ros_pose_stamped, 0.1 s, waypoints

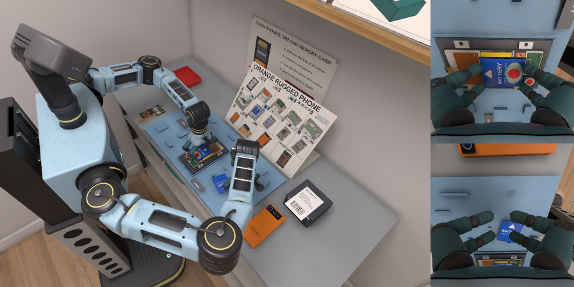R 465 -216 72, 0 0 -100, -98 -20 0, 21, tips 19 -19 109, 19 19 109, -19 19 109, -19 -19 109. L 412 18 45, 0 0 -100, -98 -21 0, 60, tips 19 38 120, 19 -38 120, -19 -38 120, -19 38 120. Base. Camera 175 -588 900, 28 56 -78, 90 -44 1
right_pose: {position: {x: 0.4646, y: -0.2162, z: 0.0725}, orientation: {x: 0.776, y: -0.631, z: -0.003, w: 0.000}}
right_gripper: {position: 0.0214}
right_thumb: {thumb_x: 0.0186, thumb_y: -0.0187, thumb_z: 0.1088}
right_index: {index_x: 0.0186, index_y: 0.0189, index_z: 0.1092}
right_middle: {middle_x: -0.0186, middle_y: 0.0187, middle_z: 0.1088}
right_ring: {ring_x: -0.0186, ring_y: -0.0188, ring_z: 0.1092}
left_pose: {position: {x: 0.4122, y: 0.0181, z: 0.0454}, orientation: {x: -0.777, y: 0.629, z: -0.001, w: 0.001}}
left_gripper: {position: 0.0602}
left_thumb: {thumb_x: 0.0186, thumb_y: 0.0382, thumb_z: 0.1199}
left_index: {index_x: 0.0186, index_y: -0.0382, index_z: 0.1204}
left_middle: {middle_x: -0.0186, middle_y: -0.0377, middle_z: 0.1202}
left_ring: {ring_x: -0.0186, ring_y: 0.0378, ring_z: 0.1202}
base: {forward: 0.0000, left: 0.0000, turn_left: 0.000}

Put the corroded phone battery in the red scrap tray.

right_pose: {position: {x: 0.4650, y: -0.2158, z: 0.0724}, orientation: {x: 0.776, y: -0.631, z: -0.003, w: 0.000}}
right_gripper: {position: 0.0219}
right_thumb: {thumb_x: 0.0186, thumb_y: -0.0188, thumb_z: 0.1088}
right_index: {index_x: 0.0186, index_y: 0.0189, index_z: 0.1091}
right_middle: {middle_x: -0.0186, middle_y: 0.0186, middle_z: 0.1089}
right_ring: {ring_x: -0.0186, ring_y: -0.0188, ring_z: 0.1091}
left_pose: {position: {x: 0.4123, y: 0.0172, z: 0.0369}, orientation: {x: -0.778, y: 0.628, z: -0.001, w: 0.001}}
left_gripper: {position: 0.0599}
left_thumb: {thumb_x: 0.0186, thumb_y: 0.0386, thumb_z: 0.1204}
left_index: {index_x: 0.0186, index_y: -0.0378, index_z: 0.1210}
left_middle: {middle_x: -0.0186, middle_y: -0.0380, middle_z: 0.1208}
left_ring: {ring_x: -0.0186, ring_y: 0.0380, ring_z: 0.1208}
base: {forward: 0.0003, left: 0.0011, turn_left: 0.000}
